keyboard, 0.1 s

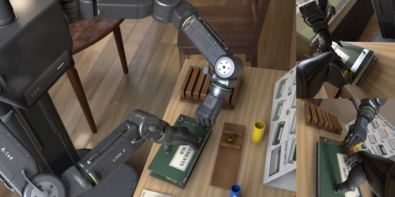R -8 864 602, 1 100 0, 95 -1 30, 65, tips 12 0 104, 17 78 105, 3 77 104, -11 78 102, -23 79 90. L 78 859 682, 0 100 -1, 70 0 71, 9, tips 11 -24 104, 13 -54 105, 6 -37 53, -9 -36 47, -18 -35 43. Base. Camera 915, -9 72 68, 99 12 0

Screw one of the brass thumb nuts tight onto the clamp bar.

R> x2 L> e3 x9
